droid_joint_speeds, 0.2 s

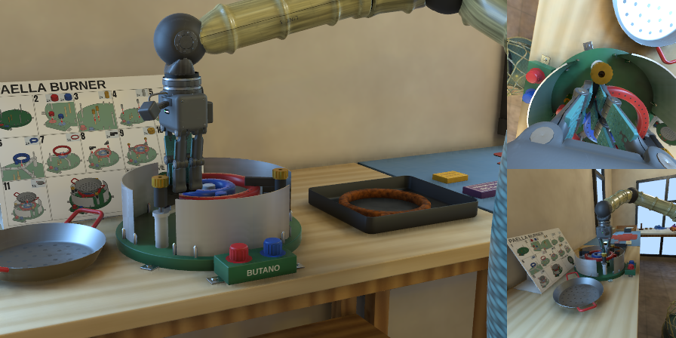R joints 116 7 70 87 118 76 -13, 713 192 111, 0 0 -100, 100 -7 0, 9. Torso joints 534. Base. Camera -290 748 406, 80 -55 -24, -57 -82 0

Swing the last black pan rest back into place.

[-0.10, -0.01, 0.09, -0.11, -0.08, 0.12, -0.80, 1.00, 0.000, 0.000, 0.000, 0.00]
